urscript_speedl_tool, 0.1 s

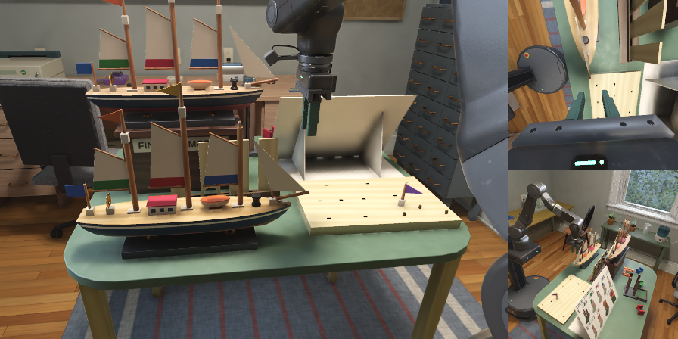R 122 251 725, 0 100 0, -12 0 99, 32. Base. Camera 524, 1 44 90, 100 -2 0

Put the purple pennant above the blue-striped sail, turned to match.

speedl(in_tool([-0.213, 0.047, 0.118, 0.00, 0.02, 0.49]), a=5)
rq_move(182)
set_base([0.000, 0.000, 0.00])
